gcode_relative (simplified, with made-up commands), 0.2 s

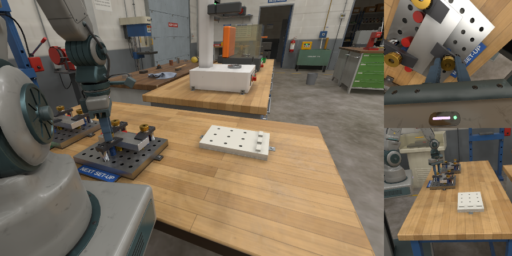R 370 73 96, 0 0 -100, -89 -45 0, 27. Base. Camera -71 -238 342, 89 13 -44, 13 -99 -3

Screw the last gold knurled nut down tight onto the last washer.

G91 G1 X-1.3 Y0.0 Z-1.1 A0.0 B0.2 C-22.9 S17.0
